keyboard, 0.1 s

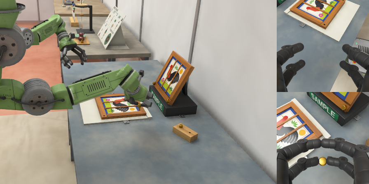R 53 586 1107, 28 71 65, 92 -1 -38, 0, tips 18 -9 130, 18 4 130, -18 13 131, -18 -15 130. L -294 565 1461, 51 71 -49, -69 0 -73, 70, tips 18 43 145, 18 -43 145, -18 -43 145, -18 42 146. Base. Camera 1510, 3 44 90, 100 -7 0

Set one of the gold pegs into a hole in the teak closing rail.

R> a25 f6 w11 q7 L> x1
